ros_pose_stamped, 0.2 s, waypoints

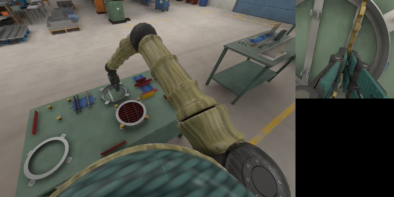R 921 -75 54, 0 0 -100, 9 -100 0, 6. Base. Camera 121 -32 776, 60 -27 -76, -41 -91 0
pose: {position: {x: 0.9209, y: -0.0751, z: 0.0536}, orientation: {x: 0.999, y: 0.045, z: -0.001, w: 0.002}}
gripper: {position: 0.0057}
base: {forward: 0.0000, left: 0.0000, turn_left: 0.000}

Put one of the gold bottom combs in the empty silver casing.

pose: {position: {x: 0.9208, y: -0.0773, z: 0.0439}, orientation: {x: 0.999, y: 0.044, z: 0.000, w: 0.002}}
gripper: {position: 0.0010}
base: {forward: 0.0004, left: 0.0000, turn_left: -0.001}
